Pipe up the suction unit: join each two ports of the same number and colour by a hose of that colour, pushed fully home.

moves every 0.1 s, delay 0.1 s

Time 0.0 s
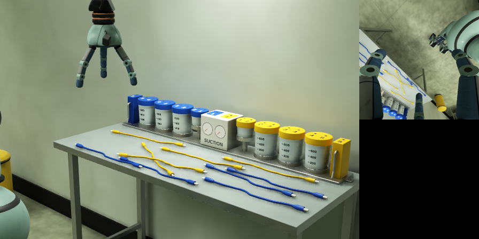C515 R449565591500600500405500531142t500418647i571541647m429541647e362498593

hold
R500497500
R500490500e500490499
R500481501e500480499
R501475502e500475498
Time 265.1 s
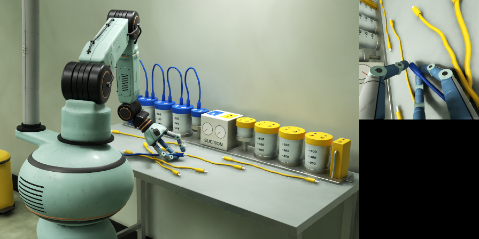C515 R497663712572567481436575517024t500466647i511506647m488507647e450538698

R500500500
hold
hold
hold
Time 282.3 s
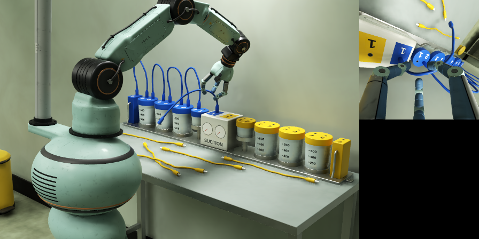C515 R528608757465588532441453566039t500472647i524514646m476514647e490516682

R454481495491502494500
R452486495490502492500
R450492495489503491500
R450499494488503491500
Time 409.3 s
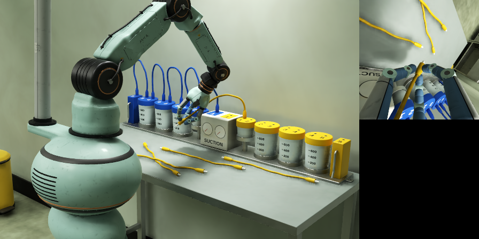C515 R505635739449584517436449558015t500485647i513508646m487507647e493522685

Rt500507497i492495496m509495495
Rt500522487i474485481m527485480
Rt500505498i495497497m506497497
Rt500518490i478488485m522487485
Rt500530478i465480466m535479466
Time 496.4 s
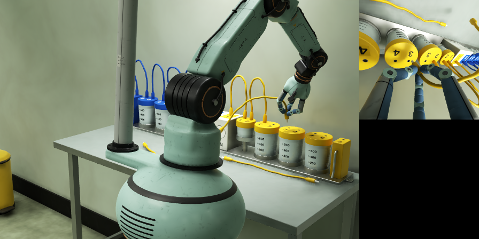C515 R600615698475587543444451567007t500488644i511505645m490505645e563518619

R509504506501491504500
R504502503501495502500
hold
hold
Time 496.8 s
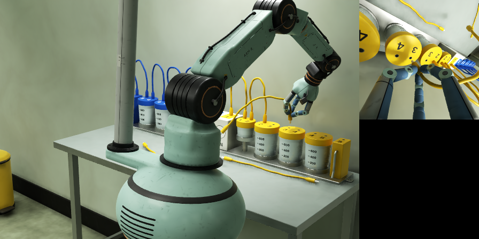C515 R603616700466585541439447559007t500488644i511505645m490505645e567525621

R500500500500500500500
R500500500
hold
hold
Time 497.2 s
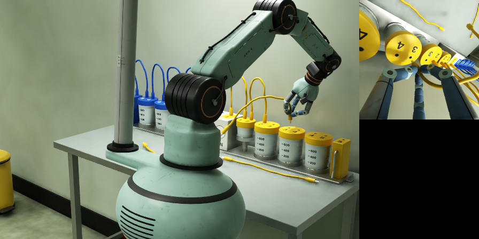C515 R603616700466585541439447559007t500488644i511505645m490505645e567525621

hold
hold
hold
hold
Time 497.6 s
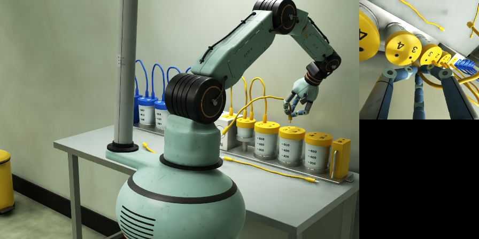C515 R603616700466585541439447559007t500488644i511505645m490505645e567525621

hold
hold
hold
hold
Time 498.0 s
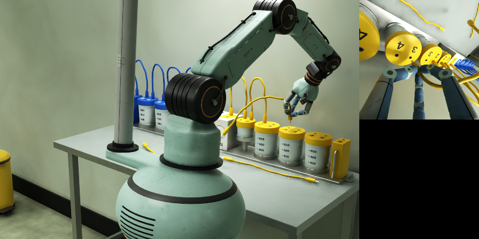C515 R603616700466585541439447559007t500488644i511505645m490505645e567525621

hold
hold
hold
hold
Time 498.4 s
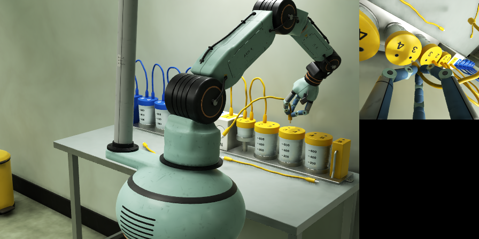C515 R603616700466585541439447559007t500488644i511505645m490505645e567525621

hold
R500502501
R499504502
hold
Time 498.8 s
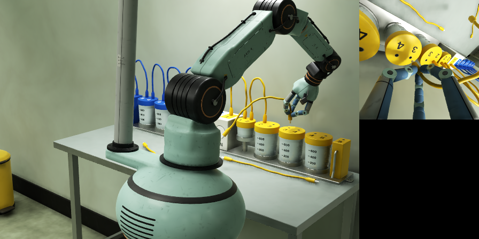C515 R603617700466585541439447559007t500488644i511505645m490505645e567525621

hold
hold
hold
hold
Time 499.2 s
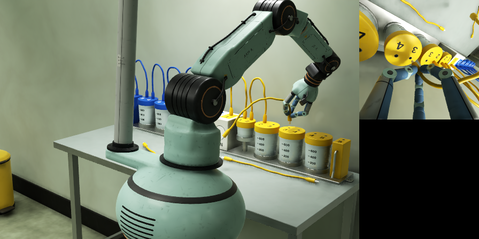C515 R602617701466585541439447559007t500488644i511505645m490505645e567525621

hold
hold
hold
hold
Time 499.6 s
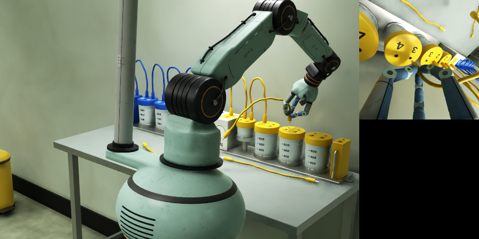C515 R602617701466585541439447559007t500488644i511505645m490505645e567525621

hold
hold
hold
R501505498502500502500
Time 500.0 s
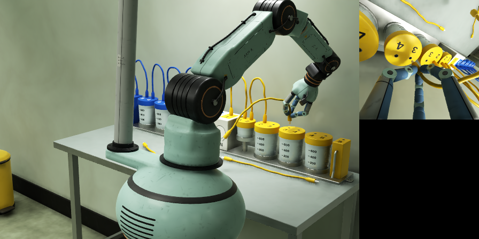C515 R602617701466585541439447559007t500488644i511505645m490505645e567525621

R501509496503499503500
R501508499
R500505504501500501500
R499505506
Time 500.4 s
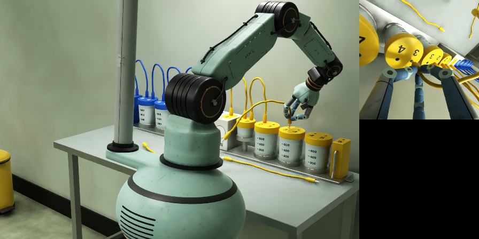C515 R603620700464583543440444557007t500488644i511505645m490505645e569528621

R499506505
R500505505
R500504504
R500504503
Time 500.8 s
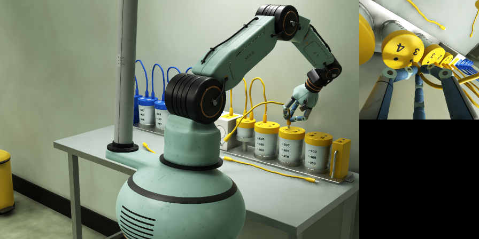C515 R602621702463582543440444557007t500488644i510505645m490506645e570530622

hold
hold
R499504502
hold
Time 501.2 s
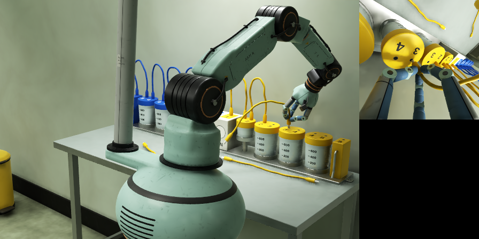C515 R602622703463583543440444557007t500488644i510505645m490506645e570530623

hold
hold
hold
hold
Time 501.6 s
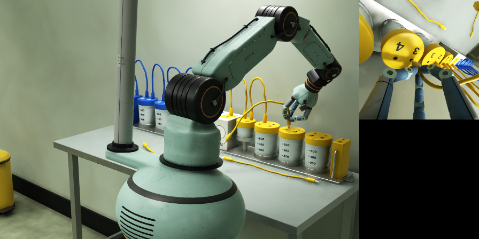C515 R602622703463583543440444557007t500488644i510505645m490506645e569530623

hold
hold
R500500501
R500495499
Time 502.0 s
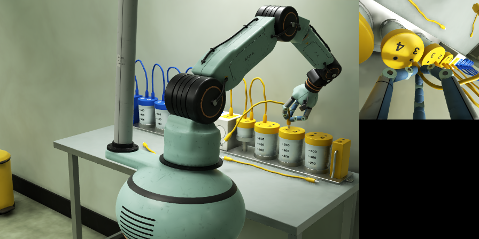C515 R602621703463583543440444557007t500488644i510505645m490506645e569530622

R501490496
R501487493
R500489493
R500493494
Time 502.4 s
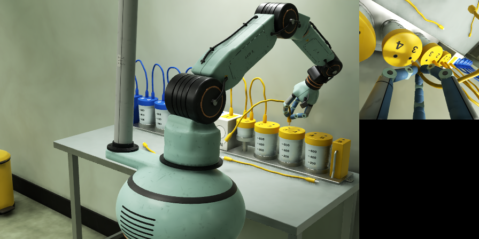C515 R603618701463583543440444557007t500488644i511505645m490506645e569526621

hold
R501499499
hold
hold
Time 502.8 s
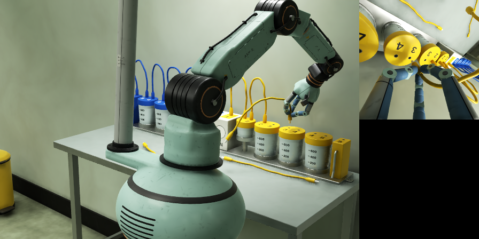C515 R603616700464583543440444557007t500488644i511505645m490506645e568525620

hold
hold
hold
hold
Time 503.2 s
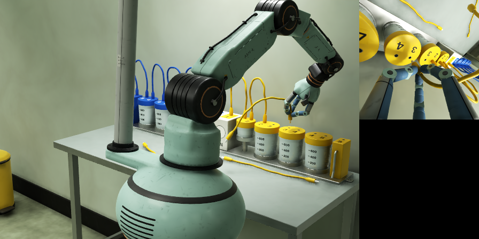C515 R603616700463583543440444557007t500488644i511505645m490506645e568525620

hold
hold
hold
hold
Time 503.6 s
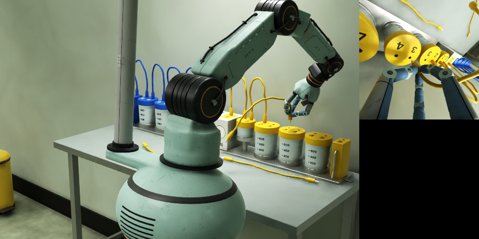C515 R603616700463583543440444557007t500488644i511505645m490506645e568525620

hold
hold
hold
hold
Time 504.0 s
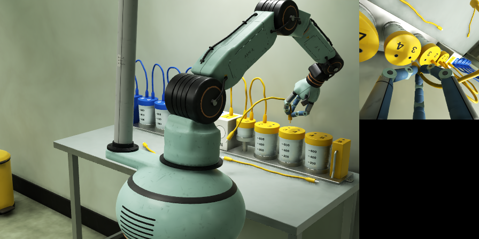C515 R603616700463583543440444557007t500488644i511505645m490506645e568525620

R499503500499500500500
R499505501
hold
R500501501500501500500
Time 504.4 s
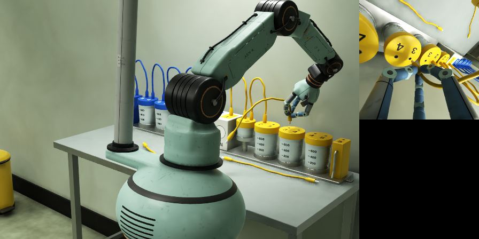C515 R602617700463583542440444557007t500488644i511505645m490506645e569526620

hold
hold
hold
hold
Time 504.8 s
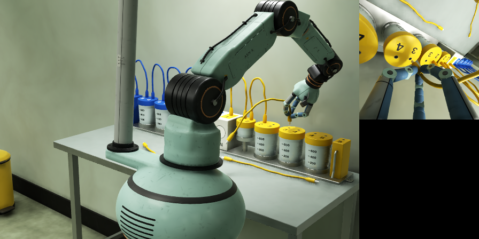C515 R602618700464583543440444558007t500488644i511505645m490506645e568526620

hold
hold
hold
hold
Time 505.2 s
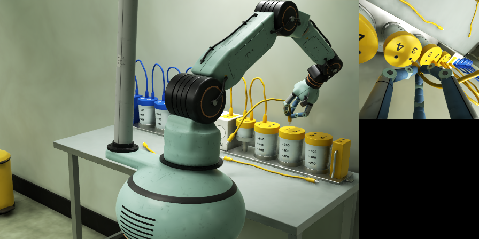C515 R602618700464583543440444558007t500488644i511505645m490506645e568526620

hold
hold
R500503498501499500500
R501507497501499501500
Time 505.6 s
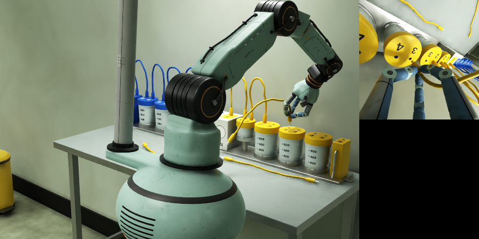C515 R602618700464583543440444557007t500488644i511505645m490506645e569526620

R501507500
R500506505
R499505506
R499505505
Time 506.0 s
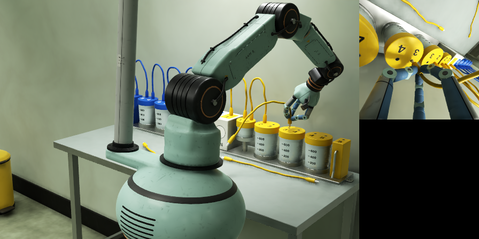C515 R603621701463582543440443557007t500488644i511505645m490506645e570529621

R500504505
R500504504
R500503503
hold
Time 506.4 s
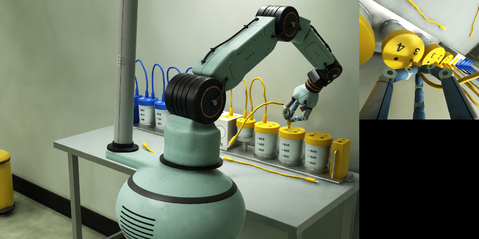C515 R603622702463582543440443557007t500488644i511505645m490506645e570530622

hold
hold
hold
hold
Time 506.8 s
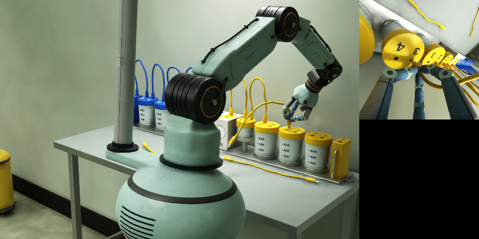C515 R603622702463582543440444557007t500488644i511505645m490506645e570530622

hold
hold
hold
hold
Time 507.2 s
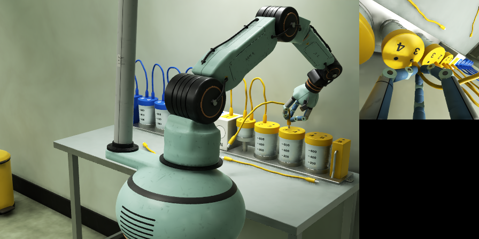C515 R603622702463582543440444557007t500488644i511505645m490506645e570530622

hold
hold
R499499501
R500494500
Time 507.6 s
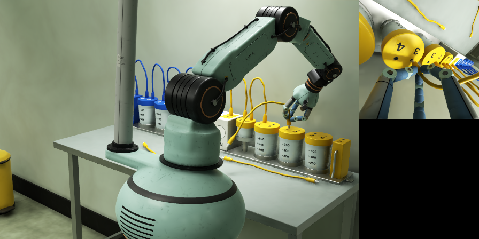C515 R603622702463582543440444557007t500488644i511505645m490506645e570530622

R500490497
R500488492
R500490492
R501493494
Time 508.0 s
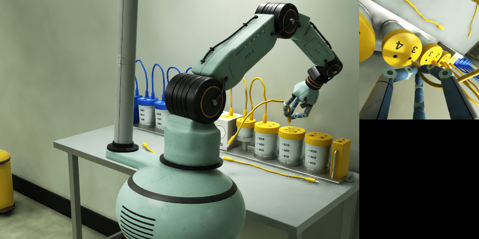C515 R602617700463582543440443557007t500488644i511505645m490506645e569526620

R501496497
hold
hold
hold
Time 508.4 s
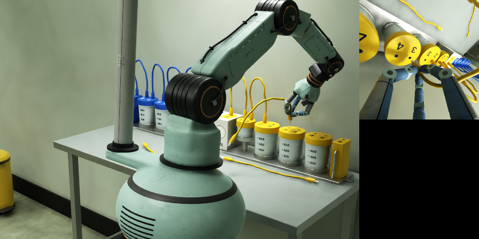C515 R603616699463582543440443557007t500488644i511505645m490506645e569525620

hold
hold
hold
hold
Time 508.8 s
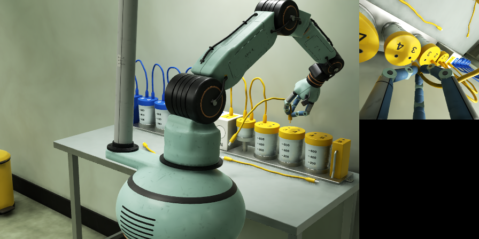C515 R603616699463582543440443557007t500488644i511505645m490506645e569526620

hold
hold
hold
hold
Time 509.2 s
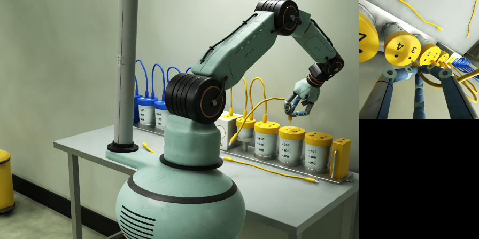C515 R603616699463582543440443557007t500488644i511505645m490506645e569526620

hold
hold
hold
R499503501
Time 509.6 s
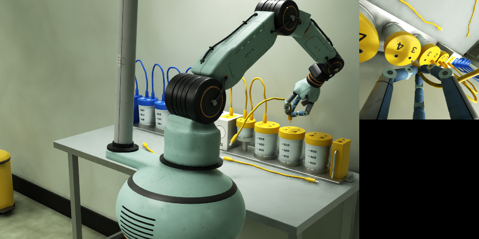C515 R603616699463582543440443557007t500488644i511505645m490506645e569526620

R499505502501500500500
hold
hold
hold
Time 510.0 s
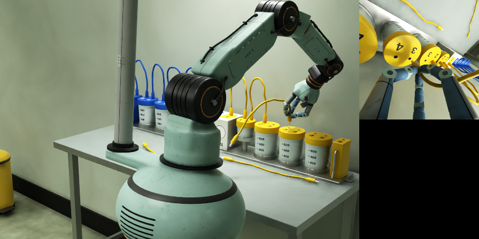C515 R602617700463582544440443556007t500488644i511505645m490506645e569526620

R500500500
hold
hold
hold
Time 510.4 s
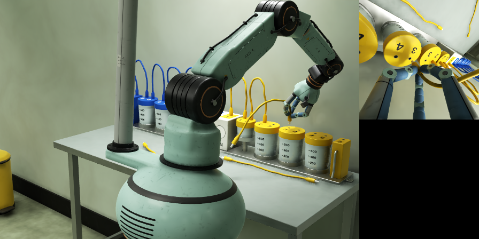C515 R602617700463582544440443556007t500488644i511505645m490506645e569526620

hold
hold
hold
hold
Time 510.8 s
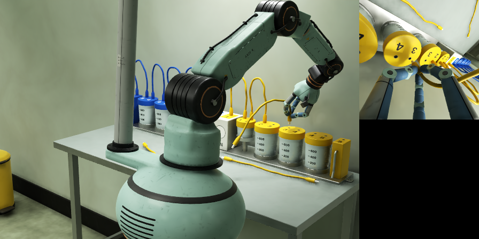C515 R602617700463582544440443556007t500488644i511505645m490506645e569526620

hold
hold
R501504498499501500500
R502507497498501500500
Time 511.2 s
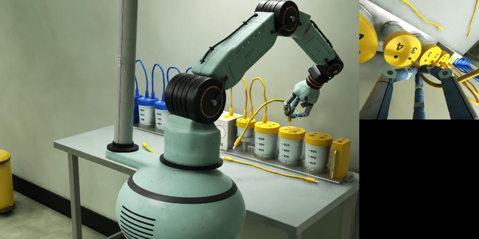C515 R603617700463582544440443556007t500488644i511505645m490506645e569526620

R501508500498500500500
R500506505
R499505506
R500505505
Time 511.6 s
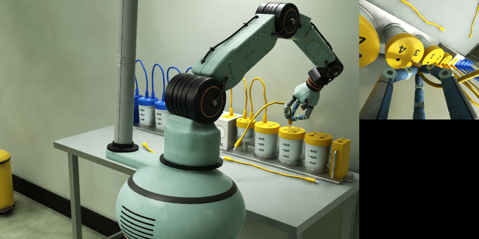C515 R603621701463583542440444558007t500488644i511505645m490506645e569529622

R500504505
R500504504
R500503503
hold
